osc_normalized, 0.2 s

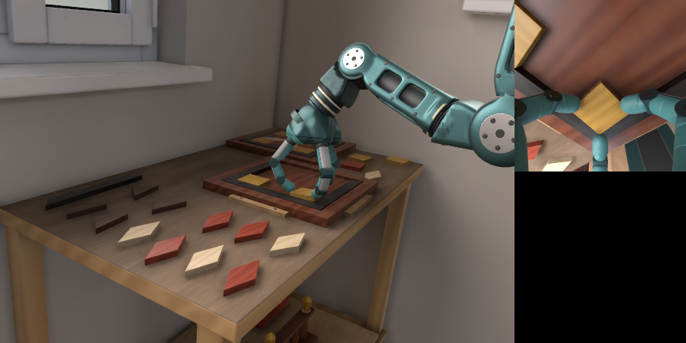R 355 124 25, -12 5 -99, -69 -72 5, 51, tips 0 -34 141, 29 17 139, -30 17 140. Base. Camera -275 598 308, 83 -47 -30, -47 -88 8

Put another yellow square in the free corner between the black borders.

[0.000, 0.000, 0.000, 0.000, 0.000, 0.000, 0.26, 0.000, -0.013, 0.016, 0.016, 0.009, 0.019, -0.016, 0.010, 0.019, 0.000, 0.000, 0.000]
